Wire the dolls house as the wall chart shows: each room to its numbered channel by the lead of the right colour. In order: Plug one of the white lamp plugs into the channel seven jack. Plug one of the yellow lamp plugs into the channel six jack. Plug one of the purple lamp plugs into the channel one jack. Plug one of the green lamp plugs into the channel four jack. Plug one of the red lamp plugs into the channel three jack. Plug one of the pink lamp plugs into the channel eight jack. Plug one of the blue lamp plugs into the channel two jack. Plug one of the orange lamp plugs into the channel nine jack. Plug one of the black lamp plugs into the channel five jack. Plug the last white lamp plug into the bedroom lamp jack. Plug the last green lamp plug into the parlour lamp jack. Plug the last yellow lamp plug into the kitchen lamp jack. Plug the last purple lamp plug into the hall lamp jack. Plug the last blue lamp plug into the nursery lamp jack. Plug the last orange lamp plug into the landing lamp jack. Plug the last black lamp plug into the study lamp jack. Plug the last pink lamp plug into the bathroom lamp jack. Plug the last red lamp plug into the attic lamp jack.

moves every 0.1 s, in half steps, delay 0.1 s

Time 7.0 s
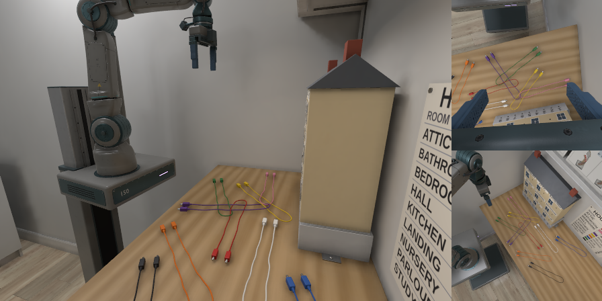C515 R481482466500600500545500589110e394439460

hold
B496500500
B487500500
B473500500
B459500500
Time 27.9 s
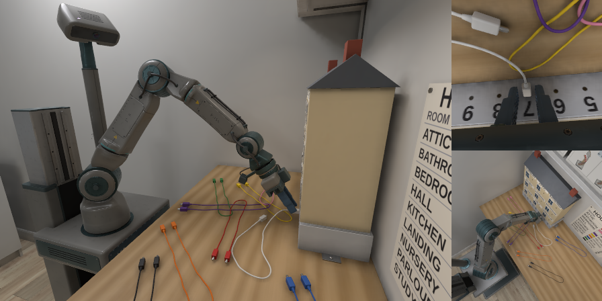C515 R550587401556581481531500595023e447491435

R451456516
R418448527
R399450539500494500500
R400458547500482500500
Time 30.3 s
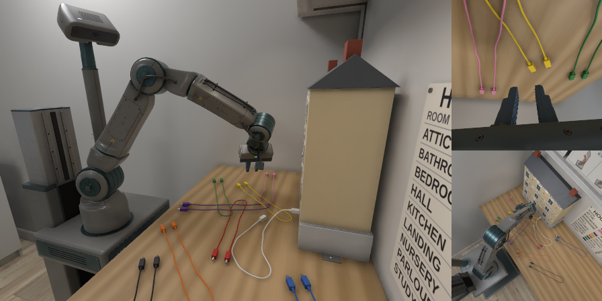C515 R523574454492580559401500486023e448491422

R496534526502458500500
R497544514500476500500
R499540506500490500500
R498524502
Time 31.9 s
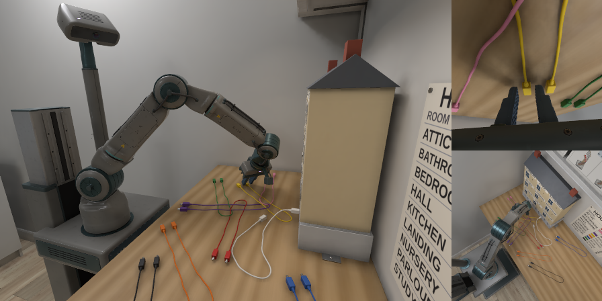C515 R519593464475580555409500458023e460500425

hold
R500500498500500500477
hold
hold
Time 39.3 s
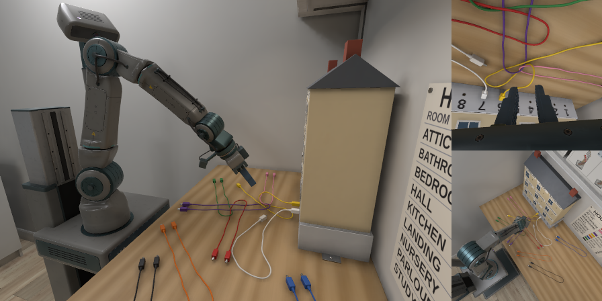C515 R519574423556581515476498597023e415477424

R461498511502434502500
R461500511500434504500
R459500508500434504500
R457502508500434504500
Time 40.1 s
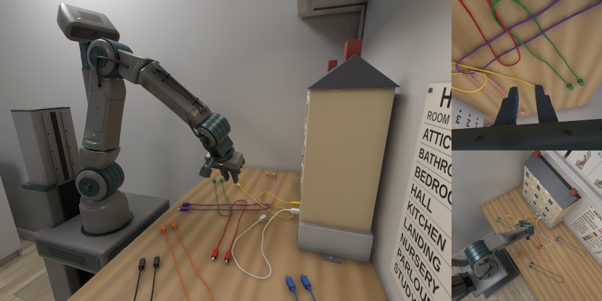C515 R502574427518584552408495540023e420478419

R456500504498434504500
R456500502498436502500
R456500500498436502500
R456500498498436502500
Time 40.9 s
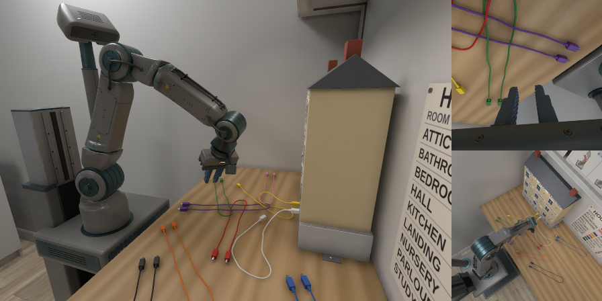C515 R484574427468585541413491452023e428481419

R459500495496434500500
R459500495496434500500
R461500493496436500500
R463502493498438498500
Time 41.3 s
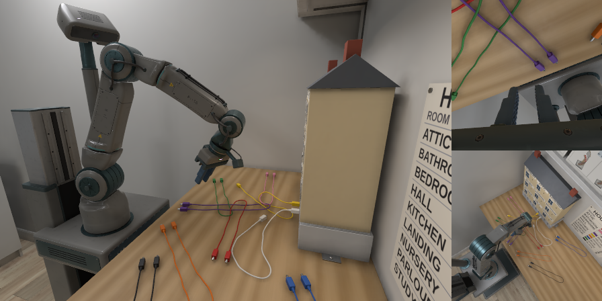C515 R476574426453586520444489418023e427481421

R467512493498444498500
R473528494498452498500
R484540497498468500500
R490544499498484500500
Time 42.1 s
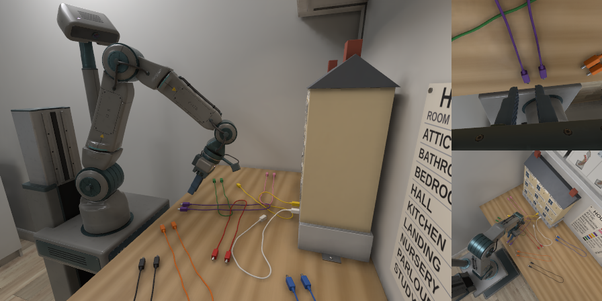C515 R469583424450587498482487402023e427480423

R500502498
R494514499502502504500e510504505
R486528499503504506500
R482540500501506508500
R478542500501506510500
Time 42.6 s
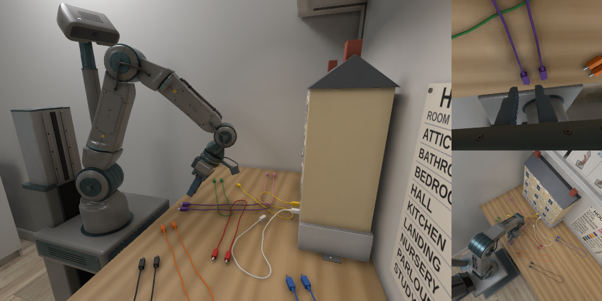C515 R468585424449586500481488403023e429481424

R480538500
R484528499
R490514501
hold
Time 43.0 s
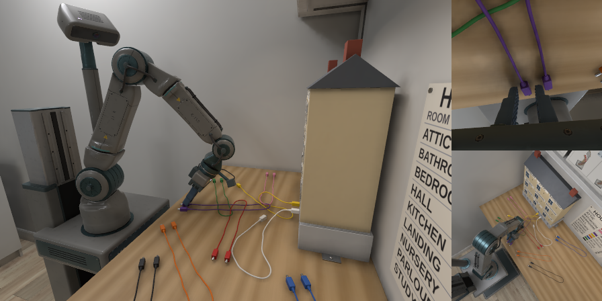C515 R464593424445583501479488403023e433483423

R500500500
R500500500500500500477
hold
hold
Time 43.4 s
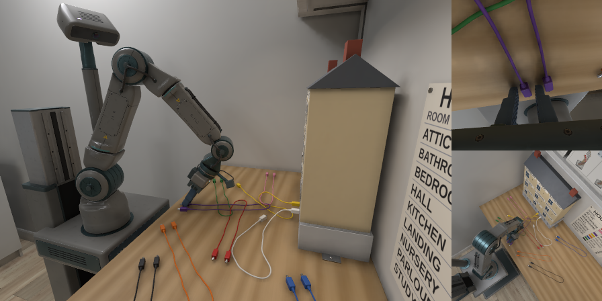C515 R464594424445583501479488403021e434483423

hold
hold
hold
R506476497
R514452497500502500500
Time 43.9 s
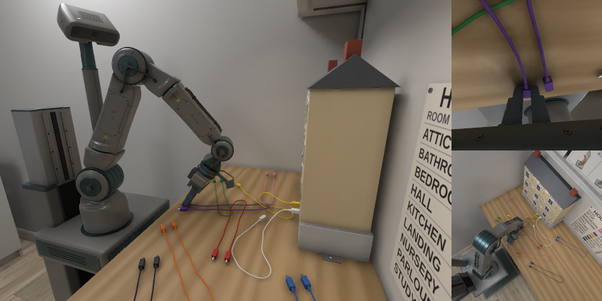C515 R464594424445583501479488403011e434483423

R520434502500512498500
R521434512500526498500
R518454521500542496500
R513482529500554496500
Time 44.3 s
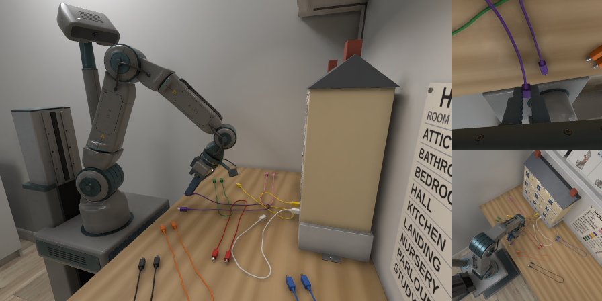C515 R467582425446584506471488405011e428481423

R511500533499562494500
R513502535497564494500
R513500533495564494500
R513500533495562494500
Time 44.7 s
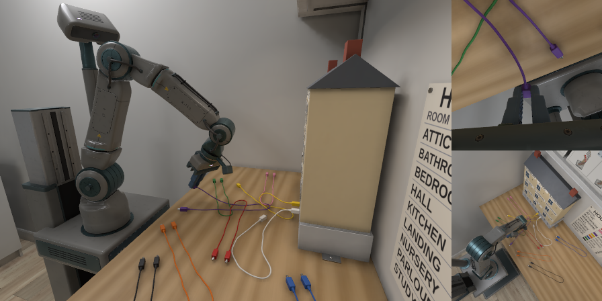C515 R470580431456586526434489425011e424479422

R513502531495562494500
R513500531495564494500
R515500529494564497500
R515500529494562497500
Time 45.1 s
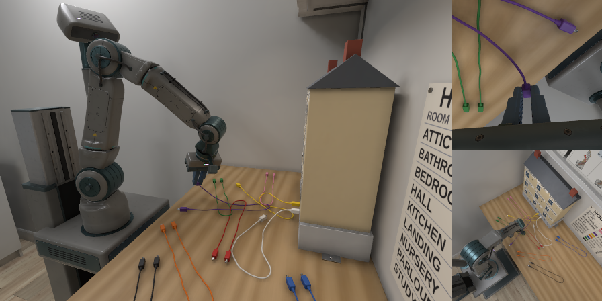C515 R473580438474589539408490462011e417477422

R514500527494562497500
R512500527494562499500
R512500525494564499500
R514500525492564501500
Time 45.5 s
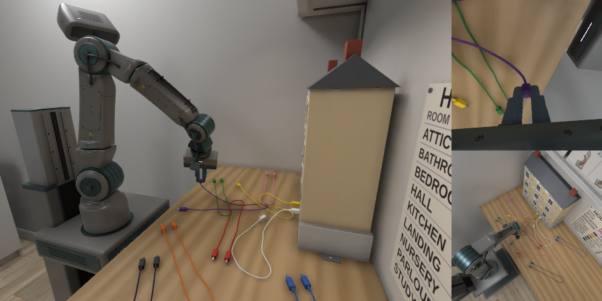C515 R476580444494591542401491506011e408476423

R514500525492564501500
R514500525494562501500
R518500525494562501500
R526500524494564501500
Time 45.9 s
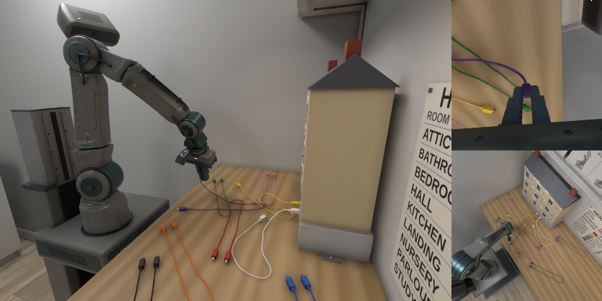C515 R479580449512593536413492549011e400475424

R538500525496564500500
R550500526498564500500
R567500528500564498500
R581500531499564494500
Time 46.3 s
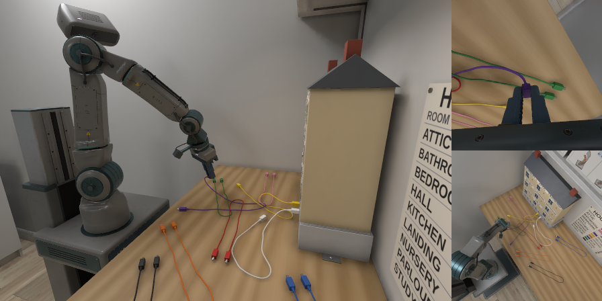C515 R486580454525594525443494582011e401475425

R599500532499564492500
R615498530499562490500
R627498529499558488500
R633498529497550484500e590532560
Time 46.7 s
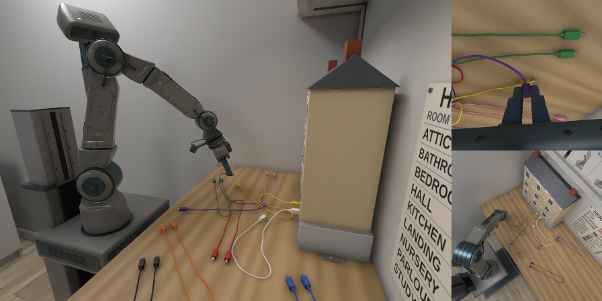C515 R505580460537592510484496599011e415477429

R635498524494544482500
R636500522494538482500
R636502518495534484500
R634506514495528484500
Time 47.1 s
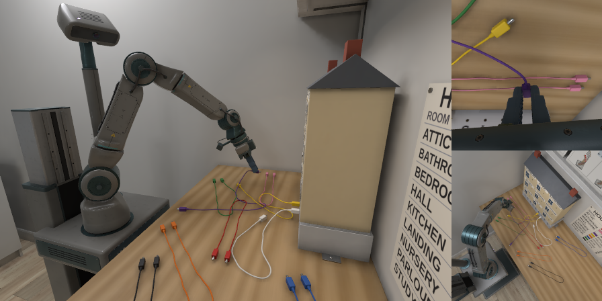C515 R533580466547588494515498599011e434485442

R621520504495520488500
R604534493495514490500
R577538485
R551534488
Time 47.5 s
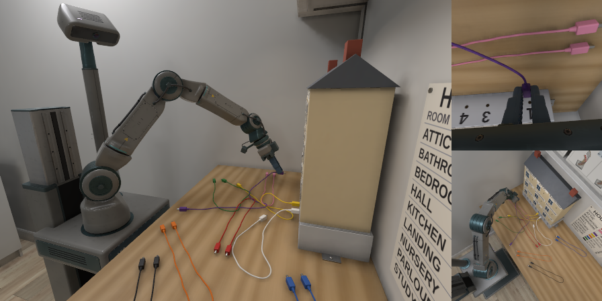C515 R557584468552584484530500595011e450498452

R525518490
hold
R500500496
hold
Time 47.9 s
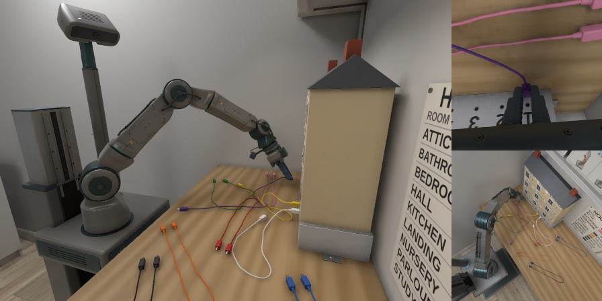C515 R564588466553583483531500595011e456504453

hold
hold
R510494495
R521488492
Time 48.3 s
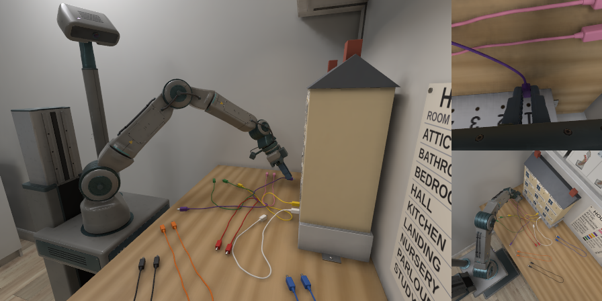C515 R564588466553583483531500595011e456504453

R523492490
R520498494
R518500494
R518500494
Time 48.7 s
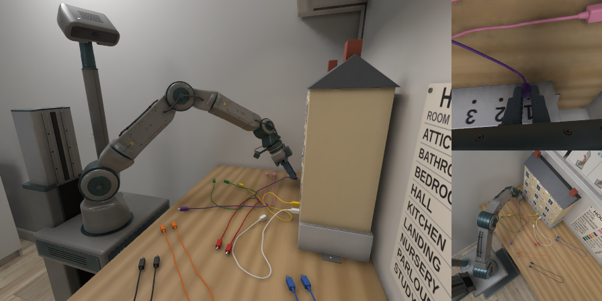C515 R569587464553583483531500595011e459505452

R519500492
R523500492
R521500492500500496500
hold
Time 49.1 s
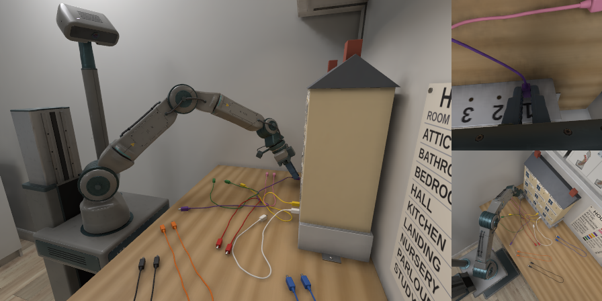C515 R571587464552584482531500595011e461508451

hold
hold
R502498500
R496498500
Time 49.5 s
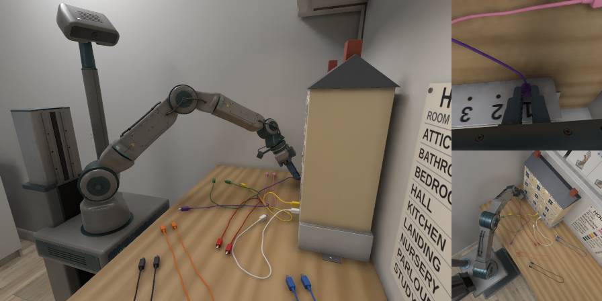C515 R572587463553583482531500595011e461508451

R494498501
R496498500
hold
hold
R496498500500500502512
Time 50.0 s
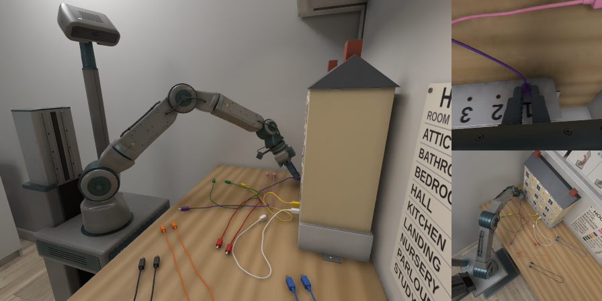C515 R572587463554582483531500595011e461507452

hold
hold
hold
R492490501
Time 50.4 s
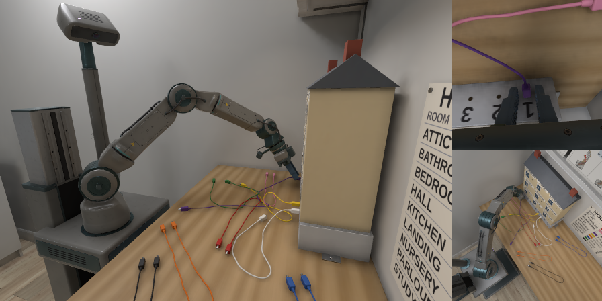C515 R571587464553583483531500595023e461507451

R478472504
R451456514
R420450527
R393452535500496500500
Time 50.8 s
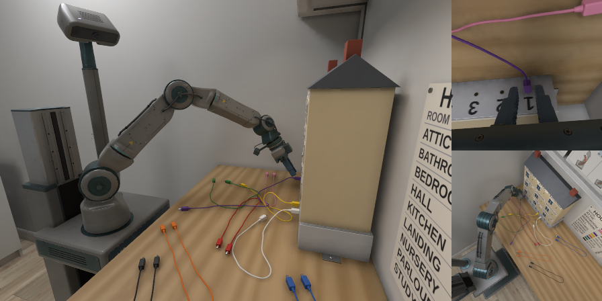C515 R566582465553583483531500595023e456503451

R379458537500490502500
R376472531501476508500
R382488526501460512500
R387498520501446514500
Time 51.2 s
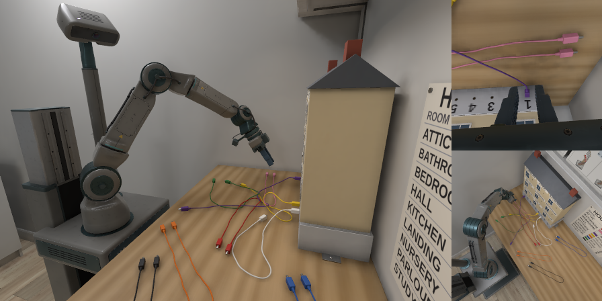C515 R543574472554584488523500597023e438489449

R393502517501440514500
R399502515499436514500
R407504510499436510500
R416502507499436508500
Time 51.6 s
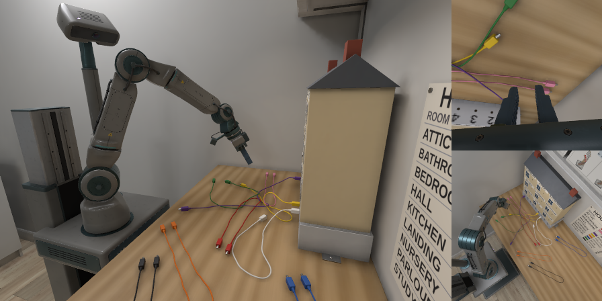C515 R521574476547588508483500599023e425480437

R424502505499436506500
R434502502500434502500
R442502499502434500500
R449500494502434500500
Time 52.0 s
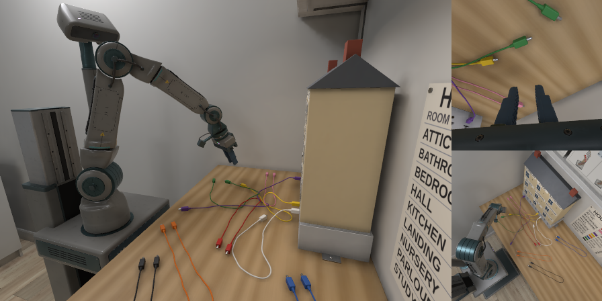C515 R505575477536590525442500581023e416477429

R459500493504436498500
R469500491508436497500
R475500486512436495500
R484500483514436497500
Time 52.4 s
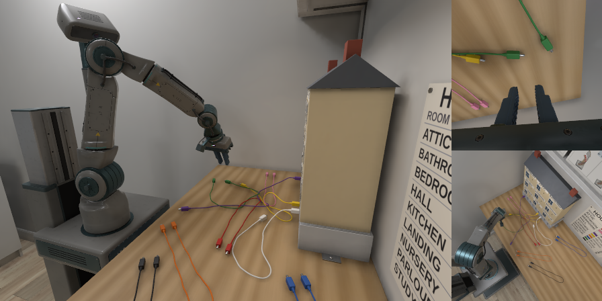C515 R496575476522588541412500547023e413476425

R490500481516438497500
R498506480516442497500
R502520480516448499500
R503534486512462501500
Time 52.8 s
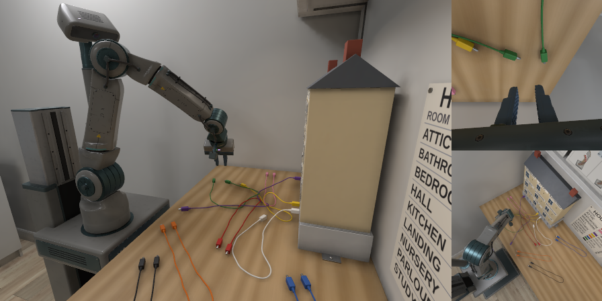C515 R494575472503583555400500506023e421478421

R503544492506480501500
R500536496502492500500
R498520498
hold
